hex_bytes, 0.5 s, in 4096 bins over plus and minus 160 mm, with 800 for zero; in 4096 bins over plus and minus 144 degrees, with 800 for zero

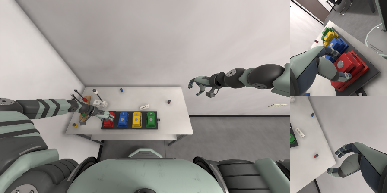R 270 423 325, 0 100 0, -42 0 91, 43, tips 13 11 104, 20 67 106, 6 67 105, -8 34 55. L -278 696 257, 3 100 -2, -100 3 -2, 53, tips 13 -6 104, 20 -72 105, 5 -72 105, -8 -35 51. Base. Head 0 56. Camera 1554, 0 83 56, 100 0 0

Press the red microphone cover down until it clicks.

8008008008008008007518008008008008008008008008008008008008068846DF7F27F28005BD80080080080080080080080080080080A822800800800800800
